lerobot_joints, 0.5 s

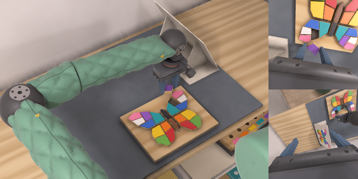R joints -19 131 33 106 129 -86 33, 665 -391 430, 0 0 -100, 0 100 0, 110. L joints 93 17 -95 103 -89 85 -90, 677 -135 85, 1 0 -100, -6 100 0, 45. Torso joints 559. Camera -70 392 1092, 59 -31 -75, -46 -89 0
{"right_j1.pos": -18.6, "right_j2.pos": 131.3, "right_j3.pos": 32.6, "right_j4.pos": 105.6, "right_j5.pos": 129.1, "right_j6.pos": -86.4, "right_j7.pos": 33.0, "right_grip.pos": 100, "left_j1.pos": 93.4, "left_j2.pos": 16.8, "left_j3.pos": -94.8, "left_j4.pos": 103.4, "left_j5.pos": -88.5, "left_j6.pos": 85.3, "left_j7.pos": -89.9, "left_grip.pos": 41, "t1.pos": 559.0}

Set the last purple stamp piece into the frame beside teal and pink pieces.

{"right_j1.pos": -18.7, "right_j2.pos": 131.4, "right_j3.pos": 32.6, "right_j4.pos": 105.5, "right_j5.pos": 129.1, "right_j6.pos": -86.4, "right_j7.pos": 33.0, "right_grip.pos": 100, "left_j1.pos": 92.8, "left_j2.pos": 16.7, "left_j3.pos": -94.7, "left_j4.pos": 107.3, "left_j5.pos": -89.2, "left_j6.pos": 85.4, "left_j7.pos": -127.1, "left_grip.pos": 38, "t1.pos": 558.9}
